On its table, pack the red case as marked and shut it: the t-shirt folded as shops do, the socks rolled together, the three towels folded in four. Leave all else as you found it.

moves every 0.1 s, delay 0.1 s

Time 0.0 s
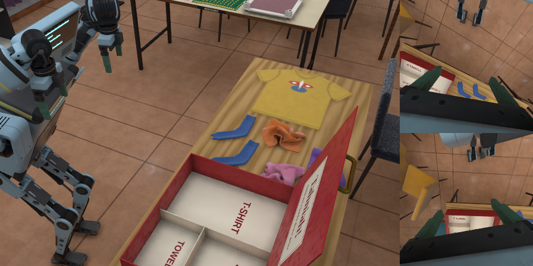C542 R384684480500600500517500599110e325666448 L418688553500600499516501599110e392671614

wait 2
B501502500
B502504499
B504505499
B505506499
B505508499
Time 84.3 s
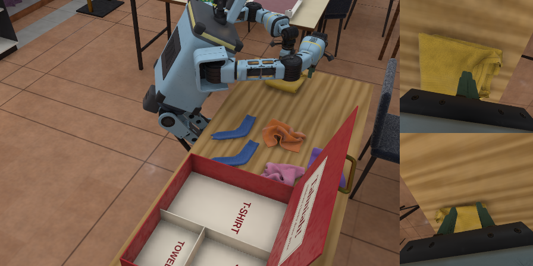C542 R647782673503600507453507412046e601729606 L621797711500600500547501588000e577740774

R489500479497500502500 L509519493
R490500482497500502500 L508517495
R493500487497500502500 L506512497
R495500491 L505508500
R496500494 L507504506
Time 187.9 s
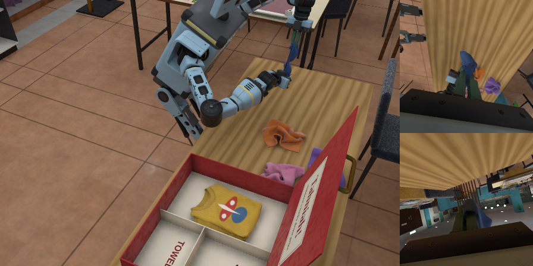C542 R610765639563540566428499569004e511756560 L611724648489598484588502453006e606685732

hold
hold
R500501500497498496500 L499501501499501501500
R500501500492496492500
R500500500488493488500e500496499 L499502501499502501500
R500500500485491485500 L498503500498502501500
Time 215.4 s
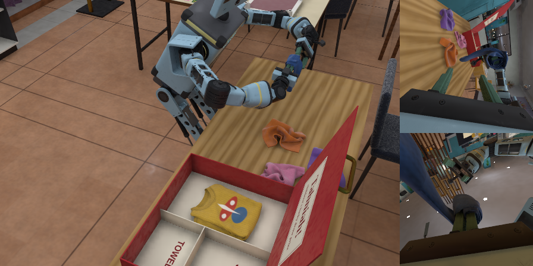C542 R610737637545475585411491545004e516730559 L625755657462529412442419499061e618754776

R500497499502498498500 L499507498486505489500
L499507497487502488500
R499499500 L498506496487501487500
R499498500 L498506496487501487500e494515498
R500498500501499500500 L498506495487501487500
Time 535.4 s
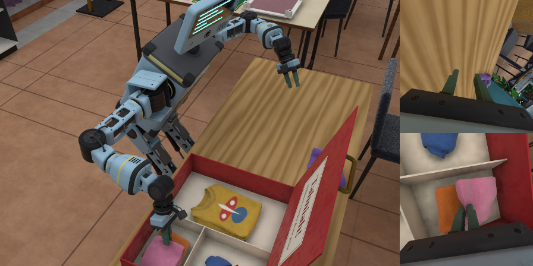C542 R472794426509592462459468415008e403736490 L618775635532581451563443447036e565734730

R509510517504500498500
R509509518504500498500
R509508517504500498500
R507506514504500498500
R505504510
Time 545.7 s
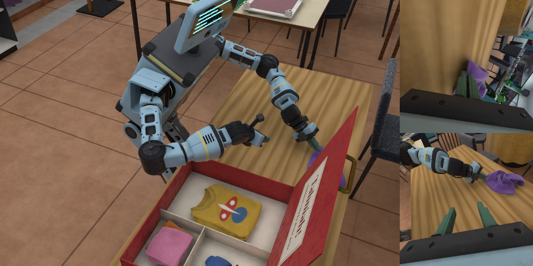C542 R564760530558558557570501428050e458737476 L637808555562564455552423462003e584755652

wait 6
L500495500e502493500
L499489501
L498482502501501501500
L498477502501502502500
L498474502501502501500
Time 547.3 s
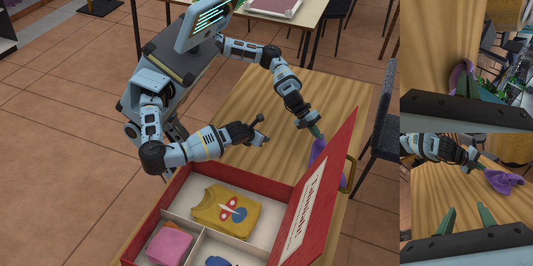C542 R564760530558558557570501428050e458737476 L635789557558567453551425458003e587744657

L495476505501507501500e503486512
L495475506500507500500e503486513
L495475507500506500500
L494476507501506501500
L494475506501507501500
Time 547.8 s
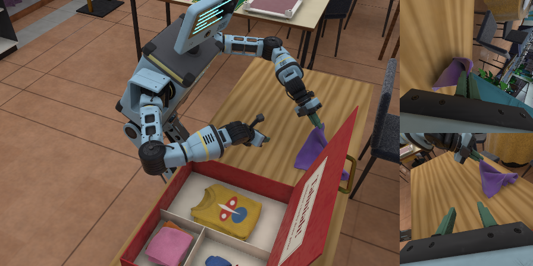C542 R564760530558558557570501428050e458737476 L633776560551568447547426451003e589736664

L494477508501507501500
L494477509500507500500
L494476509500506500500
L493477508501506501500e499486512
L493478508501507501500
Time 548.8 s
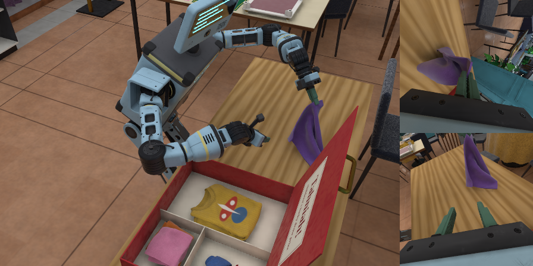C542 R564760530558558557570501428050e458737476 L625750569535570437533428439003e588725678

hold
hold
hold
hold
hold
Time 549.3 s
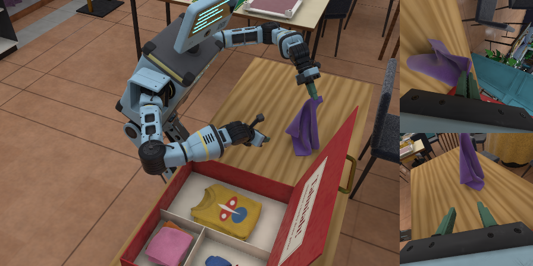C542 R564760530558558557570501428050e458737476 L624746571531570435530428437003e588724680

L497491506500504500500
L494481511501508500500
L493477514501509500500
L492478515500509500500
L492479514500509500500
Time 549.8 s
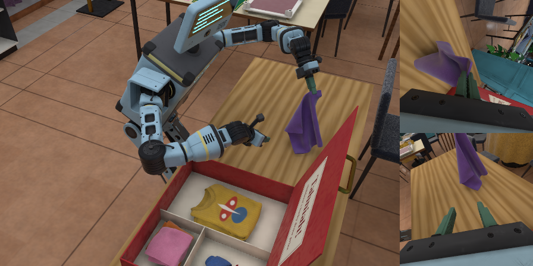C542 R564760530558558557570501428050e458737476 L622740575525570433524429434003e587722683

L493480514501509500500
L492481514501509500500
L492483514500509500500
L492485514500509500500
R500500501 L492487513500509501500
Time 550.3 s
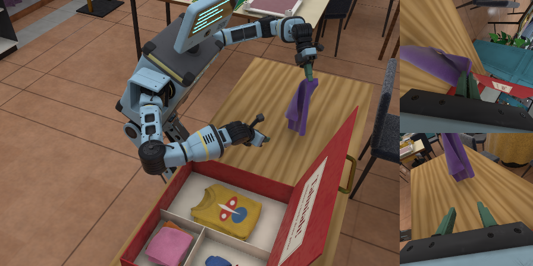C542 R564760530558558557570501428050e458737476 L617729583514570430513429431003e586720688

R501501503501499499500 L492488511501509501500
R502501507502498498500 L493489510501509500500
R503501511503497497500 L493491510500509500500
R504502515504495496500 L492491511500510500500
R505503516504494496500 L492491511500510500500
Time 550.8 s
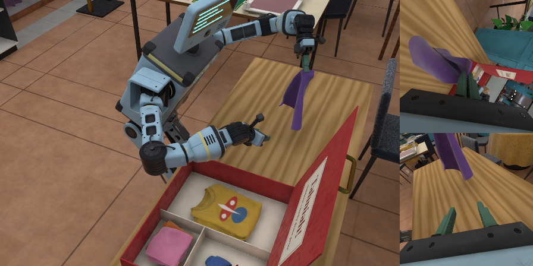C542 R565760533558554561572501430050e459738476 L612723589501571429501429429003e585719691

R505502516505495496500 L492491510500509500500
R505502516505495496500 L492492509500509500500
R505502516505495496500 L492492509500509500500
R505502516505495496500 L493493510500509500500e498496504
R504502516505495496500 L493494510500509500500e498496504
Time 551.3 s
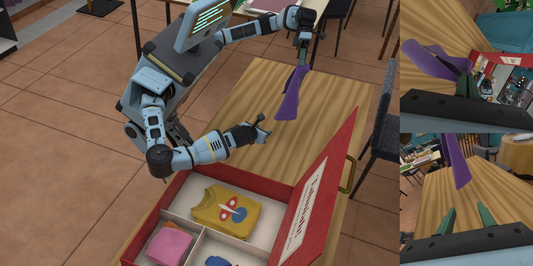C542 R567761542555544571579501438050e464744477 L608718594489571430489429430003e585719692

R504502517504495496500e510509503 L492494509500509500500e500499500
R505502516504495496500e510508503 L492495508500509500500
R505503516505495496500 L493497508500509500500
R504503516505495496500 L493498508500509500500
R503501513504496497500 L494498506500508500500
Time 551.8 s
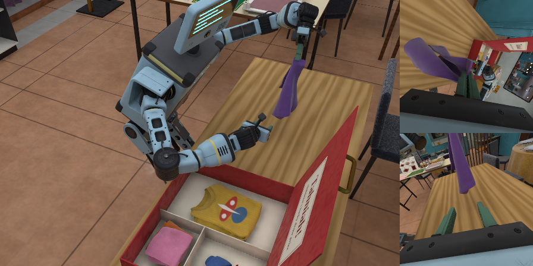C542 R570763551550534579584500446050e469750479 L604715599477571433477429433003e585718693

R502501508502497498500 L496500504500505500500
R501500504
hold
R500500500
hold
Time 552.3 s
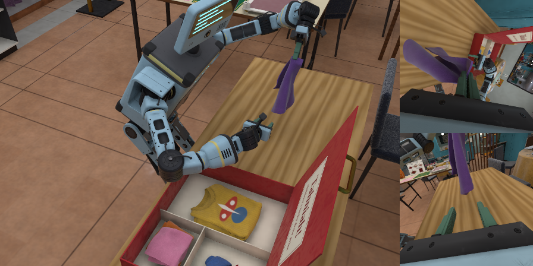C542 R571763555548529583587499450050e472753481 L602715601472570435472429435003e585719693

hold
hold
hold
hold
hold
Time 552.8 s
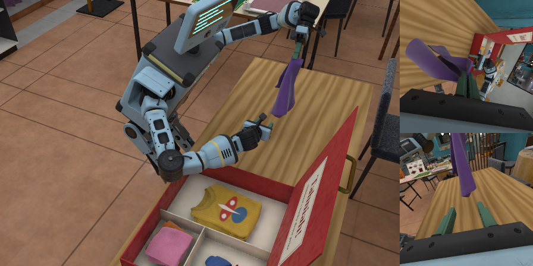C542 R571763555548529583587499450050e472753481 L602715601472570435472429435003e585719693

hold
hold
hold
hold
hold
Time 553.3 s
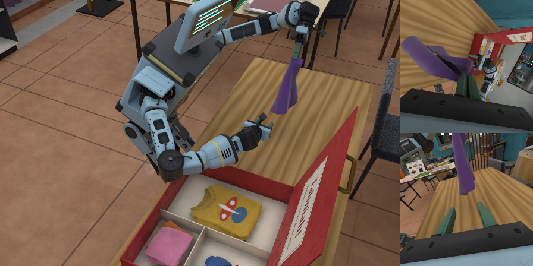C542 R571763555548529583587499450050e472753481 L602715601472570435472429435003e585719693

hold
hold
hold
hold
hold
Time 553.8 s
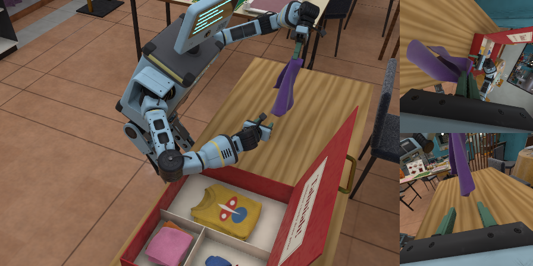C542 R571763555548529583587499450050e472753481 L602715601472570435472429435003e585719693

hold
hold
hold
hold
hold
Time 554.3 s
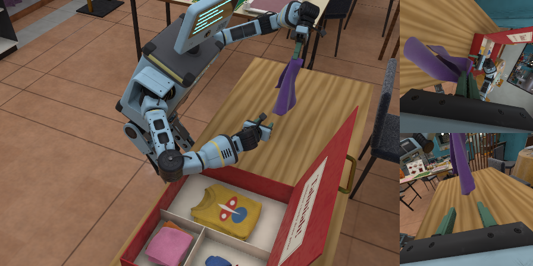C542 R571763555548529583587499450050e472753481 L602715601472570435472429435003e585719693

hold
hold
hold
hold
hold
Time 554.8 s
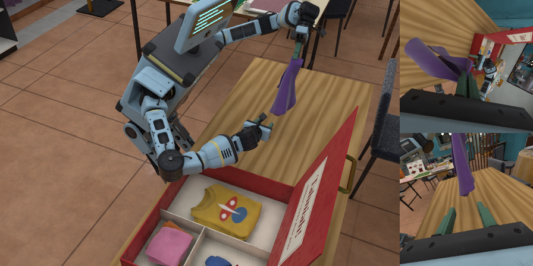C542 R571763555548529583587499450050e472753481 L602715601472570435472429435003e585719693

hold
hold
hold
hold
hold
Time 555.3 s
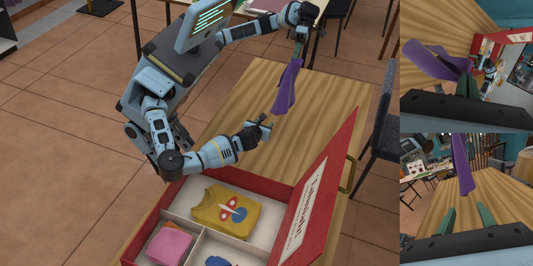C542 R571763555548529583587499450050e472753481 L602715601472570435472429435003e585719693

hold
hold
hold
hold
hold
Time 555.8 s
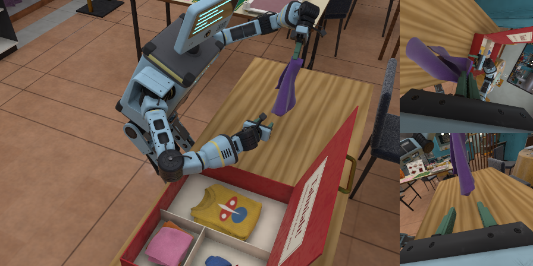C542 R571763555548529583587499450050e472753481 L602715601472570435472429435003e585719693

hold
hold
hold
hold
hold
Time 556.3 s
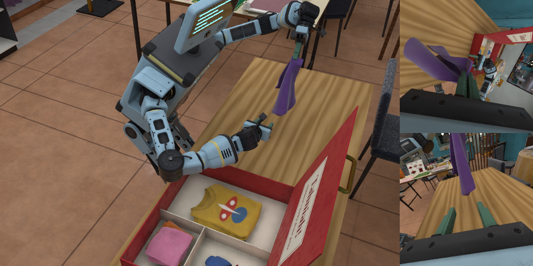C542 R571763555548529583587499450050e472753481 L602715601472570435472429435003e585719693

hold
hold
hold
hold
hold
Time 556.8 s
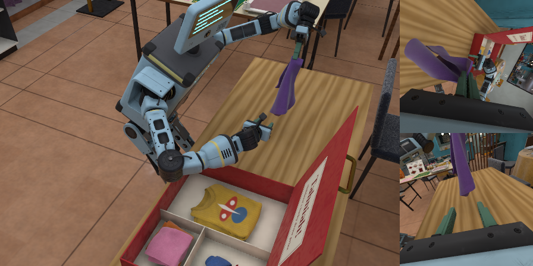C542 R571763555548529583587499450050e472753481 L602715601472570435472429435003e585719693

hold
hold
hold
hold
hold
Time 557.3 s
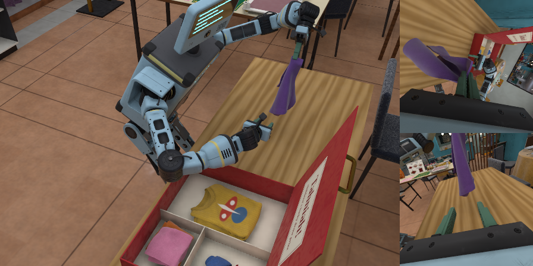C542 R571763555548529583587499450050e472753481 L602715601472570435472429435003e585719693

hold
hold
hold
hold
hold
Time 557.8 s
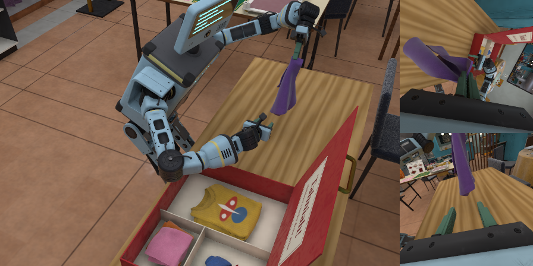C542 R571763555548529583587499450050e472753481 L602715601472570435472429435003e585719693

hold
hold
hold
hold
hold
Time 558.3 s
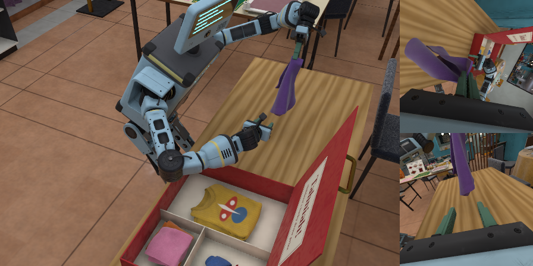C542 R571763555548529583587499450050e472753481 L602715601472570435472429435003e585719693

hold
hold
hold
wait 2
L500499500500499500500
L501499499500498500500
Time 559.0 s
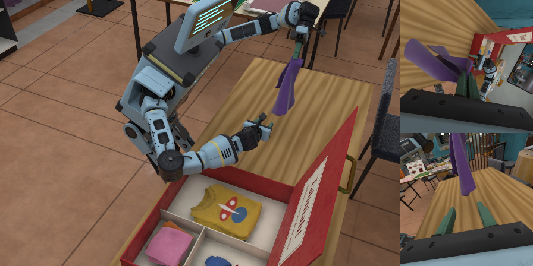C542 R571763555548529583587499450050e472753481 L602715601472570435472429435003e585719693

L502500499500496500500
L502500499500494500500
L502500499500493500500
L503500498500493500500
L503500498500493500500
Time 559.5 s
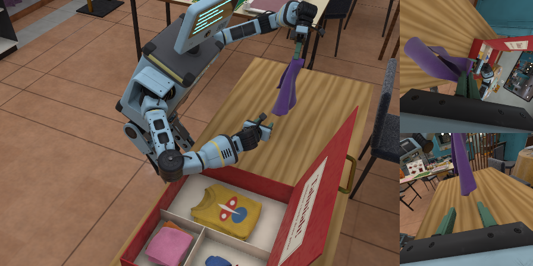C542 R571763555548529583587499450050e472753481 L603715601479571432479429433003e584718694

L503500499500493500500
L503500499500493499500
R500500501 L503499499500493500500
R501499503 L503499498500493500500
R503498506501499500500 L503500498500493500500
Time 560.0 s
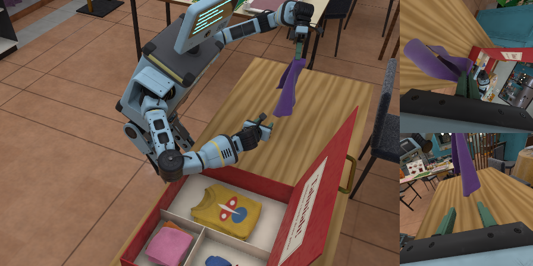C542 R571763555548529583587499450050e472753481 L605714600488571430488429430003e584718696

R506497510 L502500499500493500500
R507496514500499500500 L503500499500493500500
R507495515 L503500499500493500500
R507496515500499500497 L503500499500493501500
R507496515 L503500498500493500500
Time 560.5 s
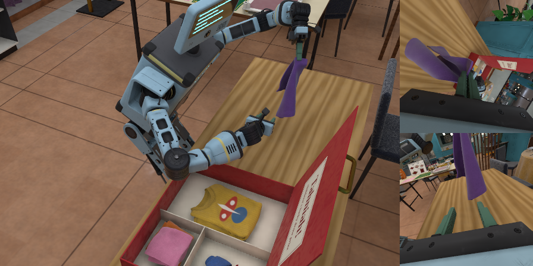C542 R574761562546529584588500452050e478753483 L606715599498571429497429429003e583717698

R507496515500499500500 L503500498500493500500
R507496515 L502500499500493500500
R507495515501499500500 L502499499500493500500
R507495515 L503499498500493500500
R508496515500499500500 L503500498500493500500
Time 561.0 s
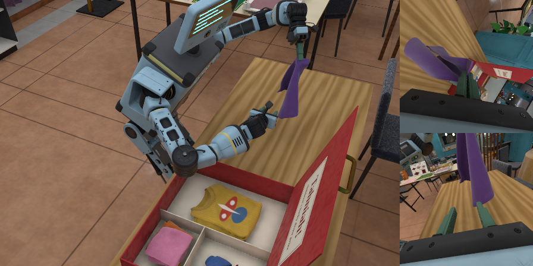C542 R577759571544528585589501454047e485752485 L608714598507571430507429430003e582716699

R508496515 L503501499500493500500
R507495515500499500497e512494505 L503500499500492501500
R507495515500499499497e513494506 L503499498500493501500
R507496514e512496506 L502499498500493500500
R507496515501499500500e513497507 L502501499500493500500
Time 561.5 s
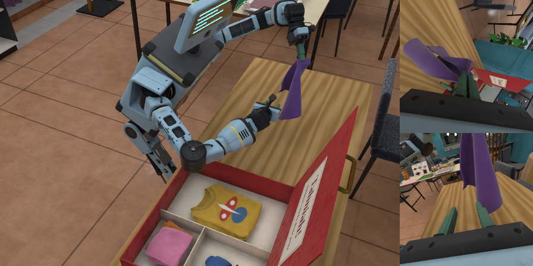C542 R581756579543528586589500455044e492750489 L609714597516571431517429431003e582714699

R507495515 L503500499500493500500e498494501
R506496511500499500500 L503500499500495500500
R504498507 L501499499500496500500
R502499504
R500500502 L500500500
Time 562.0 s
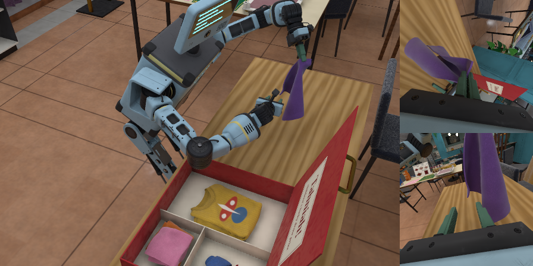C542 R584754586542527587590500457044e498748492 L610714597523571433523429433003e581712699

hold
hold
hold
hold
hold
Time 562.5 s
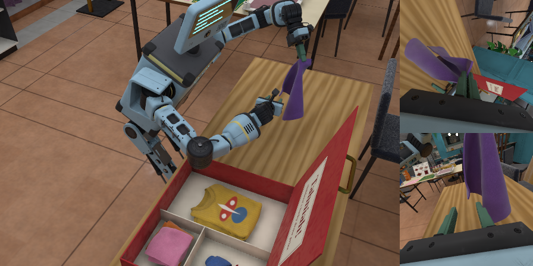C542 R584754586542527587590500457044e498748493 L610715597523571433523429433003e581712699

hold
hold
hold
hold
hold
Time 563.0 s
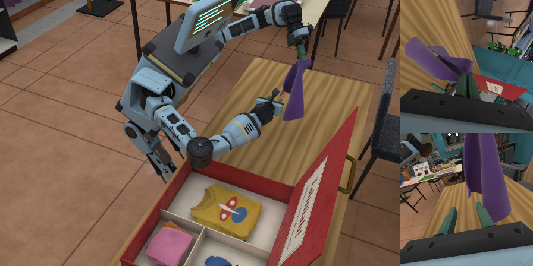C542 R584754586542527587590500457044e498748493 L610715597523571433523429433003e581712699

hold
hold
hold
hold
hold
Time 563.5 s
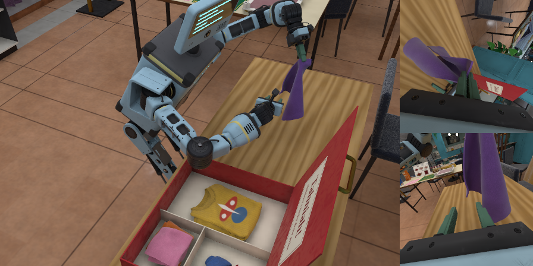C542 R584754586542527587590500457044e498748493 L610715597523571433523429433003e581712699

hold
hold
hold
hold
hold
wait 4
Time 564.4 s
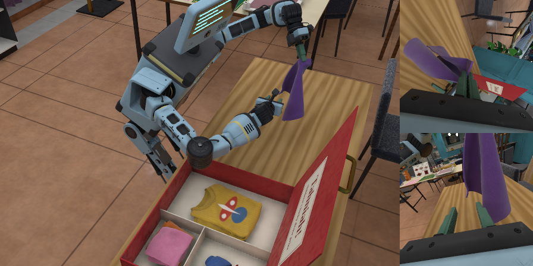C542 R584754586542527587590500457044e498748493 L610715597523571433523429433003e581712699

hold
hold
hold
hold
hold
R502500502
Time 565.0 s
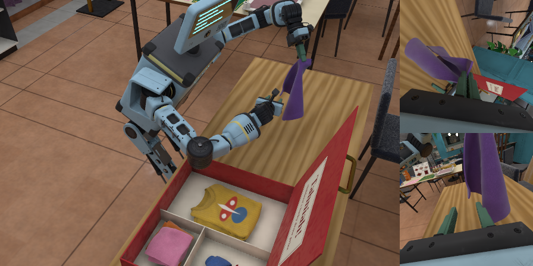C542 R584754586542527587590500457044e498748493 L610715597523571433523429433003e581712699

R505501505500500500497
R508502510501500500500
R510503513501500499500
R510504514501500499500
R510504514501500499495
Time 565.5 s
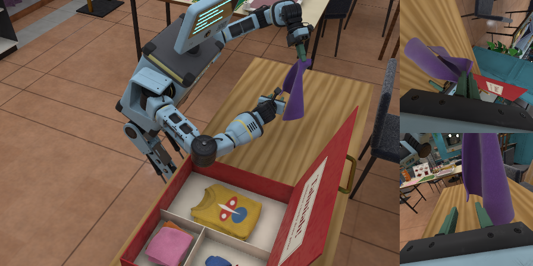C542 R588755591542526587590500457041e502749496 L610715597523571433523430433003e581712699

R510504514
R509503515501501500500
R509503515501501500500
R508504515500500500497
R508505515
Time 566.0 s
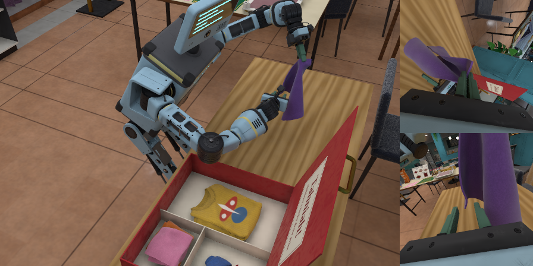C542 R593757599542524587590500457033e508751502 L610715597523571433523430433003e581712699

R508504515
R506503512
R504502508
R502501503
hold
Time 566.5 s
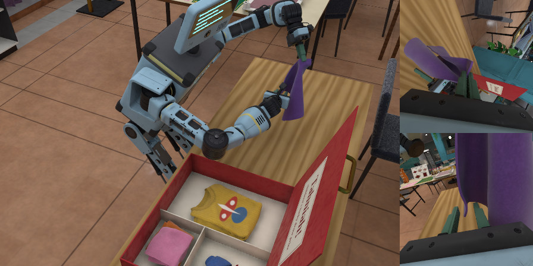C542 R596759605542524587590500457033e513751507 L610715597523571433523429433003e581712699

hold
R500500500500500499487
hold
hold
hold
